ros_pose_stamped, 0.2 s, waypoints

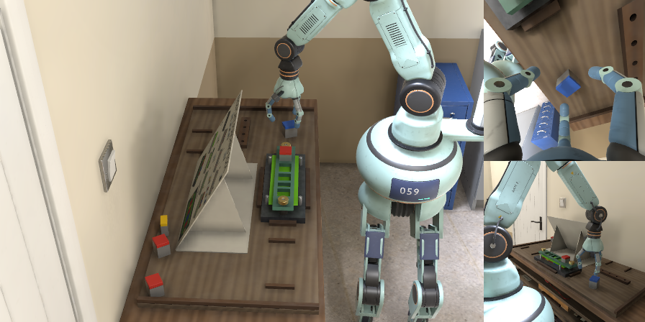R -129 -397 100, 1 -1 -100, -83 -56 -1, 85, tips 0 -51 147, 44 25 146, -43 25 146. Base. Camera 1689 -372 1165, -82 -8 -56, -8 100 -3
pose: {position: {x: -0.1287, y: -0.3970, z: 0.1004}, orientation: {x: -0.884, y: 0.468, z: -0.007, w: 0.001}}
gripper: {position: 0.0845}
thumb: {thumb_x: 0.0000, thumb_y: -0.0506, thumb_z: 0.1467}
index: {index_x: 0.0436, index_y: 0.0252, index_z: 0.1463}
middle: {middle_x: -0.0431, middle_y: 0.0251, middle_z: 0.1465}
base: {forward: 0.0000, left: 0.0000, turn_left: 0.000}

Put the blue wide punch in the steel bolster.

pose: {position: {x: -0.1640, y: -0.3938, z: 0.0915}, orientation: {x: -0.836, y: 0.549, z: -0.001, w: -0.003}}
gripper: {position: 0.0851}
thumb: {thumb_x: 0.0000, thumb_y: -0.0507, thumb_z: 0.1467}
index: {index_x: 0.0439, index_y: 0.0254, index_z: 0.1463}
middle: {middle_x: -0.0435, middle_y: 0.0252, middle_z: 0.1465}
base: {forward: -0.0001, left: 0.0000, turn_left: 0.000}
